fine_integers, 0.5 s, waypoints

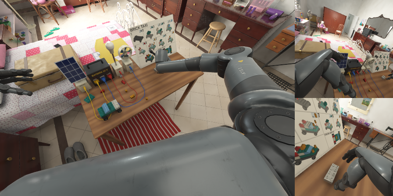R 712 -268 63, 26 13 -96, 48 -87 1, 76, tips 17 0 124, 28 93 125, 6 93 124, -13 40 67. L 467 389 325, 24 -77 -59, -95 -31 1, 96, tips 17 13 122, 29 -106 123, 6 -107 125, -18 -107 121. Camera 115 -15 638, 49 -11 -86, -22 -97 0
71215,-26811,6345,-29463,-7639,-4409,7620,1654,26,12368,2779,9299,12478,560,9291,12438,-1311,4038,6692,46728,38898,32470,19443,-14074,9832,9600,1688,1265,12195,2906,-10599,12349,560,-10691,12459,-1799,-10699,12100

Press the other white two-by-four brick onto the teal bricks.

72527,-25782,5250,-29422,-7759,-4403,7625,1665,32,12370,2769,9280,12473,560,9308,12439,-1324,4063,6687,46770,38926,32439,19431,-14076,9827,9600,1683,1261,12197,2905,-10594,12350,560,-10685,12460,-1800,-10705,12098
